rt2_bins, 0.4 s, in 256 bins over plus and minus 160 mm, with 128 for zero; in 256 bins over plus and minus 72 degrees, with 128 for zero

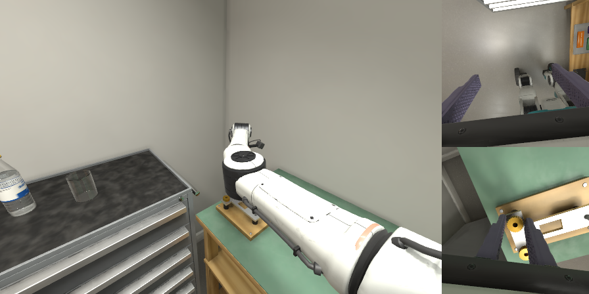R 567 -510 74, 0 0 -100, -89 47 0, 34. L 409 163 319, 0 0 -100, 0 -100 0, 128. Base. Head -40 25. Camera 141 -59 560, 70 -58 -42, -64 -77 0

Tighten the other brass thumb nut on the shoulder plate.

0 128 128 128 128 128 212 188 128 128 128 128 128 128 0 128 128 128 128 128
